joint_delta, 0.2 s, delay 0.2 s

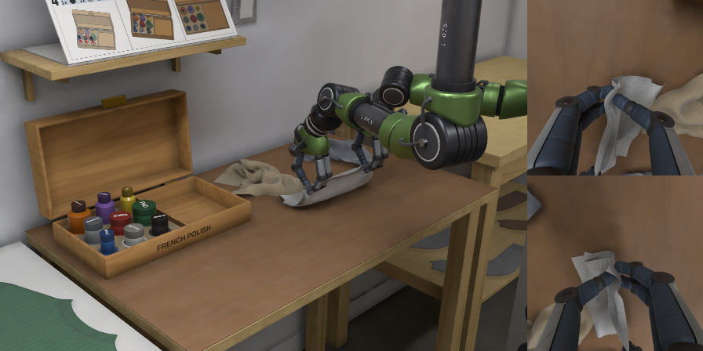R joints -30 -4 96 -24 -59 -142, 463 -44 883, 0 0 -100, -100 4 0, 0, tips 0 -7 142, 12 8 144, -12 9 144. L joints -13 -10 102 -17 -55 -154, 460 161 882, 0 0 -100, 99 15 0, 0, tips 0 5 141, 12 -9 144, -12 -8 144. Torso joints 766. Base. Camera -589 1193 1527, 70 -60 -39, -64 -77 1

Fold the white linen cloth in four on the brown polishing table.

R472461494472529552500t500520488i500484492m500482491 L486457494479542536500t500481489i500518491m500518491 B500500500
